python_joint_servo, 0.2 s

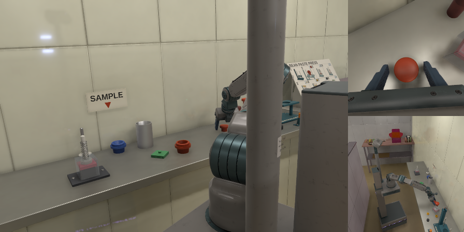R joints 82 59 48 74 -51 36 -167, 494 -592 24, 40 -31 -86, -62 -78 0, 71. Torso joints 527. Base. Camera -257 528 423, 69 -69 -24, -72 -70 -6
arm.servo_j([1.433, 1.028, 0.836, 1.297, -0.893, 0.620, -2.922])
arm.gripper.move(0.071)
torso.move(0.527)
base.move(0.000, 0.000, 0.000)

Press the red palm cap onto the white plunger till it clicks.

arm.servo_j([1.433, 1.029, 0.837, 1.297, -0.896, 0.620, -2.920])
torso.move(0.528)
